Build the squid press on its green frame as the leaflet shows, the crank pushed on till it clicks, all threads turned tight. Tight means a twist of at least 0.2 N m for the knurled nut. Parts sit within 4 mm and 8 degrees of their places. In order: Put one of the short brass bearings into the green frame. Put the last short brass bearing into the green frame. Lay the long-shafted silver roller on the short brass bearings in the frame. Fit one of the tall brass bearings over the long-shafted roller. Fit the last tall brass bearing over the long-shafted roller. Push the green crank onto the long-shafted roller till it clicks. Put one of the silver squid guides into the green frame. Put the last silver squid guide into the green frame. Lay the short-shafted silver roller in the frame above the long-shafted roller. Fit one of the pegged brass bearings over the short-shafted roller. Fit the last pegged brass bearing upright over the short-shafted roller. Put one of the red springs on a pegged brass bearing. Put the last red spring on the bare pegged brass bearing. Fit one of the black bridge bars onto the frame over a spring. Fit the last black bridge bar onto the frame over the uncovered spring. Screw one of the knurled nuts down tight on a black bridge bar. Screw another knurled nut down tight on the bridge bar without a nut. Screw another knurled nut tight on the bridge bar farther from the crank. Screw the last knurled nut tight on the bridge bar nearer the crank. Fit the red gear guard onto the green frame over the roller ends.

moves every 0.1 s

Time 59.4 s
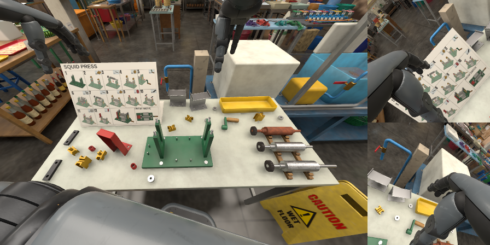C550 R527536338500600500525500597096t517487622i529606624m506607625r482607621e598512276 L418537341500600500475500403096t517513622i529394623m506393625r482393621e377550260 E514550

hold
hold
R497501499499500502500
R493503497499500505500
R489505495498500509500e503502499
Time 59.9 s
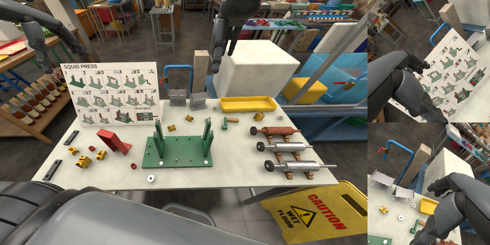C550 R525537337495600498525503597096t517487622i529606624m506607625r482607621e598513276 L418537341500600500475500403096t517513622i529394623m506393625r482393621e377550260 E514550

R485506493496501513500e504502498
R481506490495501516500e505504498
R477506488493502520500e506506498
R473505485491504524500e507507498
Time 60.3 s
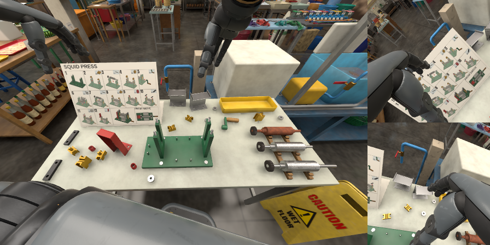C550 R515539332469595490525518595096t517487622i529606623m506607625r482607621e601515275 L418537341500600500475500403096t517513622i529394623m506393625r482393621e377550260 E514550

R470502482488506526500e508508498
R468497479485507530500e508510498
R467491478481509533500e510511497
R468485479477512535500e510511496
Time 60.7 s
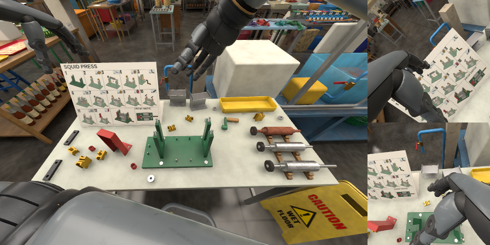C550 R499536323430567477521551584096t517487622i529606623m506607625r482607621e604519274 L418537341500600500475500403096t517513622i529394623m506393625r482393621e377550260 E514550

R471479481473515537500e511512495
R475473484468517538500e513514494
R481466490462519540500e512514494
R488462498457521540500e512514493
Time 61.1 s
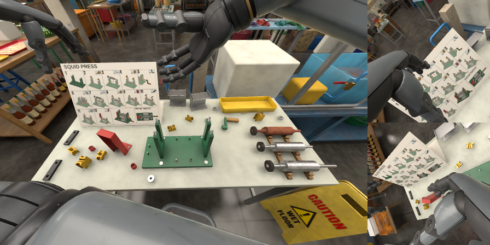C550 R488521318402506482498590544096t517487622i529606623m506607625r482607621e608523272 L418537341500600500475500403096t517513622i529394623m506393625r482393621e377550260 E514550

R497461508452523539500e512514492
R505464519447524539500e512515492
R512469528443524539500e511514492
R515475532439523539500e508512494
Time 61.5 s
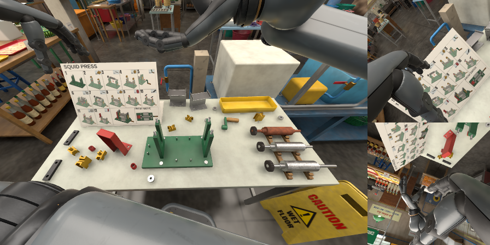C550 R491505328416457535449583479096t517487622i529606623m506607625r482607621e613529269 L418537341500600500475500403096t517513622i529394623m506393625r482393621e377550260 E514550

R513482532436521538500e505509497
R511494531433519537500e503507499
R510509529430519536500
R511526526429519534500
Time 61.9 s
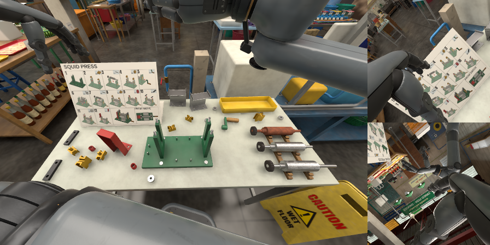C550 R498506343454489588411502454096t517487622i529606623m506607625r482607621e614531268 L418537341500600500475500403096t517513622i529394623m506393625r482393621e377550260 E514550

R511541521429520532500
R511550515433521528500
R512547511440524524500
R514534512450527519500
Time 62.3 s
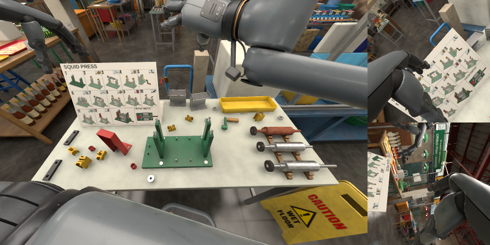C550 R504528350474558577417446513096t517487622i529606623m506607625r482607621e614532268 L418537341500600500475500403096t517513622i529394623m506393625r482393621e377550260 E514550

R516521512460529515500
R518515509466530512500
R518512505470530511500
R518511500473530509500
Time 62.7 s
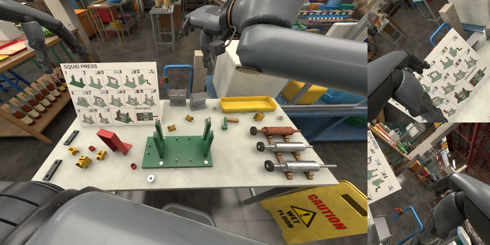C550 R511535352487585552442451565096t517487622i529606623m506607625r482607621e611527271 L418537341500600500475500403096t517513622i529394623m506393625r482393621e377550260 E514550

R518511496475529507500
R516510492478527506500
R515508489481526504500
R515507488484524503500
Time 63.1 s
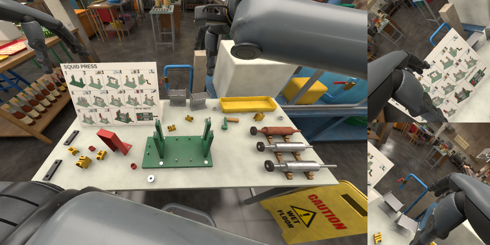C550 R519541347495598521484478596096t517487622i529606623m506607625r482607621e607522274 L418537341500600500475500403096t517513622i529394623m506393625r482393621e377550260 E514550

R513505487487521501500
R512504487489519500500
R511503488490517499500
R509502489492515499500
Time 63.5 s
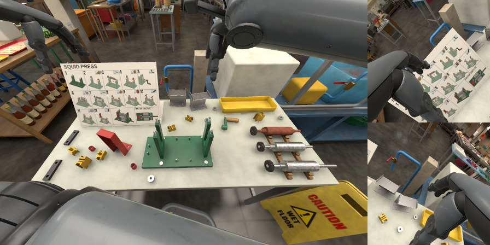C550 R524543342498600506512494599096t517487622i529606623m506607625r482607621e604519275 L418537341500600500475500403096t517513622i529394623m506393625r482393621e377550260 E514550

R507501490494512499500
R506500492495509499500
R505500494496507499500
R503500496498504499500
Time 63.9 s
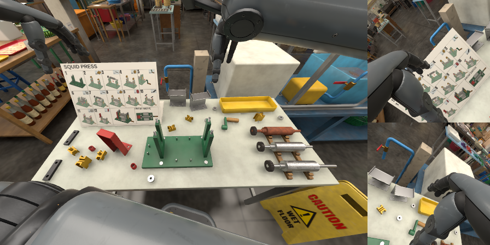C550 R527543338500600500525500597096t517487622i529606623m506607625r482607621e602517275 L418537341500600500475500403096t517513622i529394623m506393625r482393621e377550260 E514550

hold
hold
hold
B500500506
B500500520
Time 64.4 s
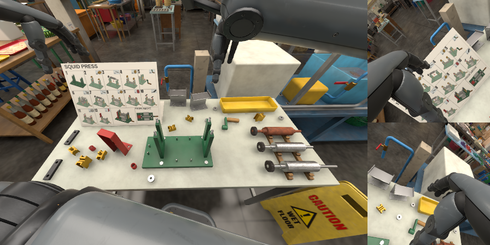C550 R527543338500600500525500597096t517487622i529606623m506607625r482607621e602516274 L418537341500600500475500403096t517513622i529394623m506393625r482393621e377550261 E514550

R499499500 L499500499 B500500538
B500500553
R497499500 L497500499 B500500564
R498500500 B500500569
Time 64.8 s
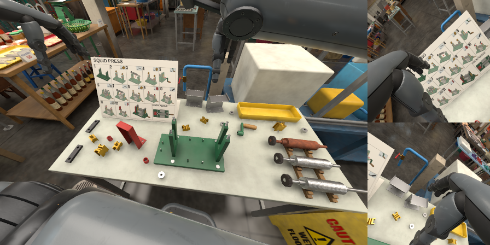C550 R527543338500600500525500597096t517487622i529606623m506607625r482607621e603516272 L417537340500600500475500403096t517513622i529394623m506393625r482393621e379550263 E514550

B500500571
B500500568
B500500562
B500500551
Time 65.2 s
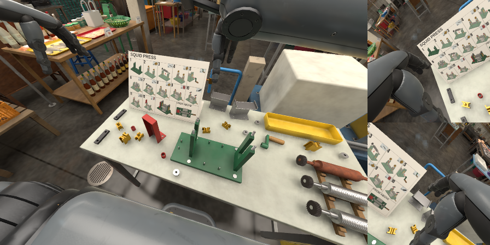C550 R527543338500600500525500597096t517487622i529606623m506607625r482607621e602516275 L417537340500600500475500403096t517513622i529394623m506393625r482393621e377550260 E514550

B500500537
B500500520
R503500500
L503500501
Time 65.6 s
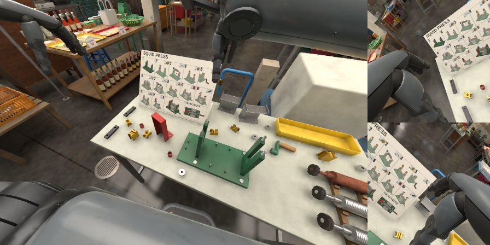C550 R527543338500600500525500597096t517487622i529606623m506607625r482607621e602516275 L417537340500600500475500403096t517513622i529394623m506393625r482393621e377550260 E514550

hold
hold
hold
hold
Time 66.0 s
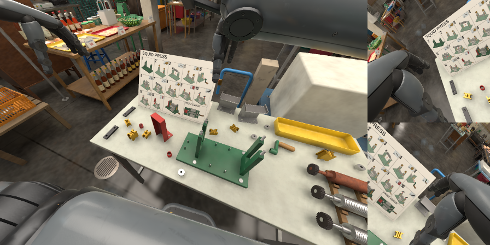C550 R527543338500600500525500597096t517487622i529606623m506607625r482607621e602516275 L418537341500600500475500403096t517513622i529394623m506393625r482393621e377550260 E514550

hold
R503502500500497500500t500502501i500498501m500498500r500498500
R505505500500493500500t500507502i499493501m500492500r501492500
R507508501500488500500t500511501i499489501m500488500r501488500
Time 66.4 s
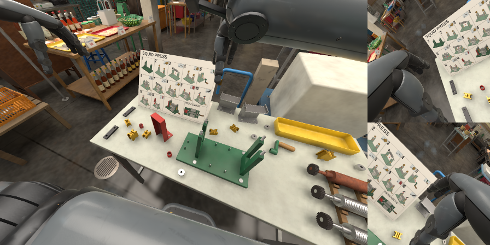C550 R528544338500600500518500598093t517492623i528600625m506602625r483601621e604517274 L418537341500600500475500403096t517513622i529394623m506393625r482393621e377550260 E514550

R509511501500484501500t500510501i499488500m500488500r501488500
R511512502500482501500t500512500i499489500m500488500r501488500
R512512502500481501500t500511500i499488500m500488500r501488500
R512512501500481501500t500511500i499488500m500488500r501488500
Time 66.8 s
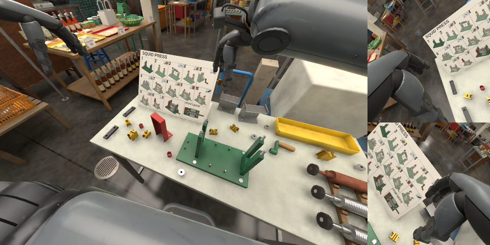C550 R533549339499600500491500600062t517506624i527585625m506586625r484585621e611524269 L418537341500600500475500403096t517513622i529394623m506393625r482393621e377550260 E514550

R511513501500482501500t500511500i499488500m500488500r501488500
R511512502500482501500t500511500i500495500m500495500r500495500
R511512502500482501500i500495500m500495500r500495500
R512512502500482501500t500502500m500496500
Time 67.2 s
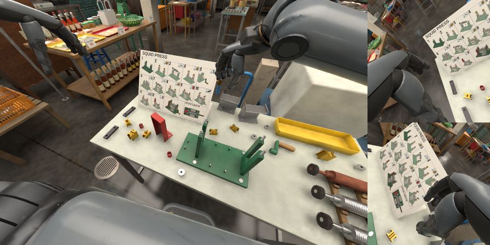C550 R537555340498600499464500593042t517518624i526576625m506577625r485576621e617529263 L418537341500600500475500403096t517513622i529394623m506393625r482393621e377550260 E514550

R512513501499481501500t500499500i500499500m500499500e509507488
R511513501499481501500t500506499i500496499m500498499
R511513502500481500500t500502500i500499500m500499500
R511512502500482500500t500505500i500497500m500498500
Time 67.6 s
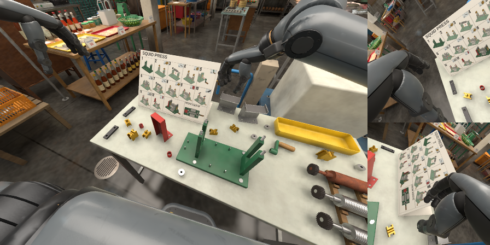C550 R542560340497600498439500580037t517520623i526573624m506574624r485575621e620533260 L418537341500600500475500403096t517513622i529394623m506393625r482393621e377550260 E514550

R511512502499482500500t500498500i500502500m500500501
R511513502499481501500
R511513502500481501500i500502500
R511513501500481500500
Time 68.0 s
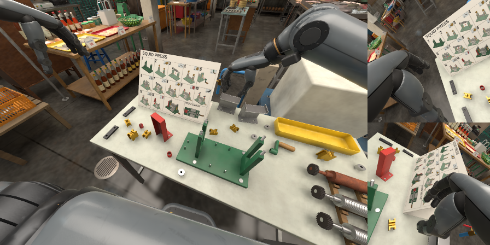C550 R547566341497600496420499560039t517519623i526575624m506575625r485575621e621538260 L418537341500600500475500403096t517513622i529394623m506393625r482393621e377550260 E514550

R511512501499481500500
R511512502499481500500
R511512502499482500500
R511513502499482500500
